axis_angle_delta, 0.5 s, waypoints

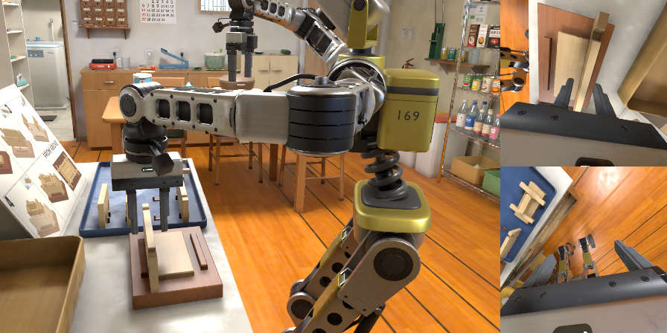R 374 -208 275, 0 0 -100, -14 -99 0, 110. L 372 432 91, 1 1 -100, 88 48 1, 38. Camera 63 1058 423, 20 -93 -31, -98 -22 2

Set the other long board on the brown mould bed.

right position: 0.0 0.0 0.0
left position: 1.6 -9.4 3.3; rotation: -0.14 0.10 -0.99 0.7
